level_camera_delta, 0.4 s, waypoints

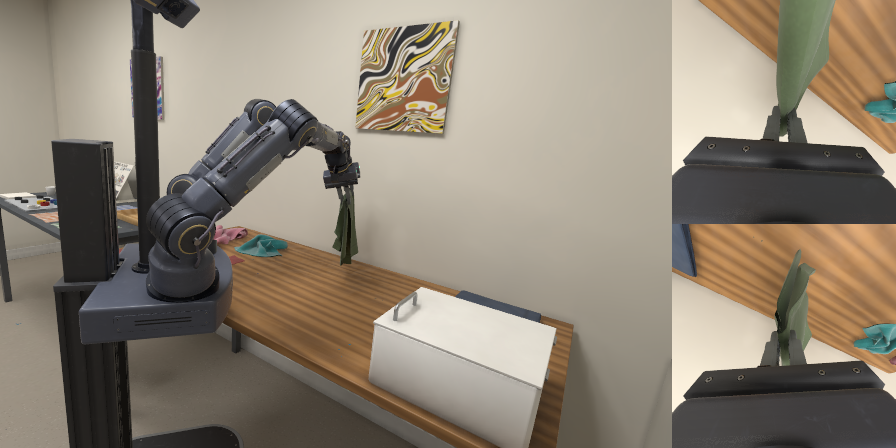R 51 211 1273, 26 88 39, -96 24 10, 12. L 73 209 1475, 27 88 39, -96 25 11, 10. Base. Camera 550, 2 23 97, 100 -8 0

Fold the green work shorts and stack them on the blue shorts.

R497500509500504498497 L506500507501504498498 B500500500
